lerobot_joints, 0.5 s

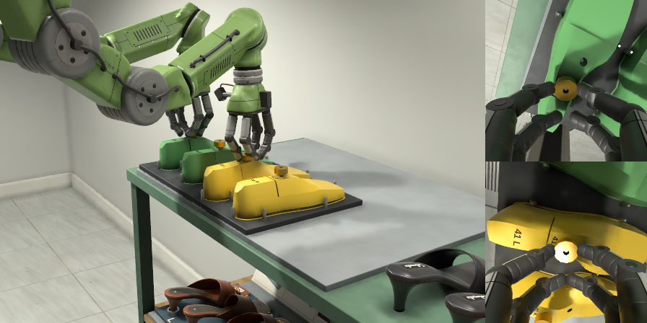R joints -16 24 19 70 116 147 117, 571 -71 106, 2 -6 -100, 95 31 0, 20, tips 18 -18 147, 18 19 146, -18 7 143, -18 -7 143. L joints -2 6 57 43 128 139 -118, 555 174 107, -6 -3 -100, 39 -92 0, 21, tips 18 18 147, 18 -19 147, -18 -12 145, -18 12 145. Torso joints 802. Base. Camera -124 -1114 474, 52 80 -29, 84 -54 0
{"right_j1.pos": -16.3, "right_j2.pos": 23.8, "right_j3.pos": 18.9, "right_j4.pos": 69.8, "right_j5.pos": 116.4, "right_j6.pos": 147.3, "right_j7.pos": 117.3, "right_grip.pos": 16, "right_thumb_x.pos": 18.5, "right_thumb_y.pos": -17.8, "right_thumb_z.pos": 146.5, "right_index_x.pos": 18.4, "right_index_y.pos": 18.5, "right_index_z.pos": 146.5, "right_middle_x.pos": -18.4, "right_middle_y.pos": 6.9, "right_middle_z.pos": 142.6, "right_ring_x.pos": -18.4, "right_ring_y.pos": -6.7, "right_ring_z.pos": 142.7, "left_j1.pos": -2.1, "left_j2.pos": 6.0, "left_j3.pos": 56.6, "left_j4.pos": 42.5, "left_j5.pos": 128.3, "left_j6.pos": 139.1, "left_j7.pos": -117.8, "left_grip.pos": 17, "left_thumb_x.pos": 18.5, "left_thumb_y.pos": 17.7, "left_thumb_z.pos": 146.7, "left_index_x.pos": 18.4, "left_index_y.pos": -19.2, "left_index_z.pos": 147.0, "left_middle_x.pos": -18.4, "left_middle_y.pos": -11.5, "left_middle_z.pos": 144.9, "left_ring_x.pos": -18.4, "left_ring_y.pos": 11.8, "left_ring_z.pos": 144.7, "t1.pos": 802.0, "forward.pos": 0.0, "left.pos": 0.0, "turn_left.pos": 0.0}

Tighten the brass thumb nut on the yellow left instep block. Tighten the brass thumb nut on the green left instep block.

{"right_j1.pos": -16.3, "right_j2.pos": 25.9, "right_j3.pos": 14.0, "right_j4.pos": 73.3, "right_j5.pos": 111.5, "right_j6.pos": 154.0, "right_j7.pos": 146.8, "right_grip.pos": 15, "right_thumb_x.pos": 18.7, "right_thumb_y.pos": -18.6, "right_thumb_z.pos": 146.5, "right_index_x.pos": 18.4, "right_index_y.pos": 18.6, "right_index_z.pos": 146.5, "right_middle_x.pos": -18.4, "right_middle_y.pos": 7.8, "right_middle_z.pos": 142.7, "right_ring_x.pos": -18.4, "right_ring_y.pos": -7.4, "right_ring_z.pos": 142.7, "left_j1.pos": -2.1, "left_j2.pos": 3.9, "left_j3.pos": 65.3, "left_j4.pos": 32.1, "left_j5.pos": 130.3, "left_j6.pos": 133.0, "left_j7.pos": -149.0, "left_grip.pos": 16, "left_thumb_x.pos": 18.6, "left_thumb_y.pos": 17.9, "left_thumb_z.pos": 146.9, "left_index_x.pos": 18.4, "left_index_y.pos": -19.8, "left_index_z.pos": 147.0, "left_middle_x.pos": -18.4, "left_middle_y.pos": -11.6, "left_middle_z.pos": 145.0, "left_ring_x.pos": -18.4, "left_ring_y.pos": 12.2, "left_ring_z.pos": 144.6, "t1.pos": 802.1, "forward.pos": -0.1, "left.pos": -0.1, "turn_left.pos": 0.0}
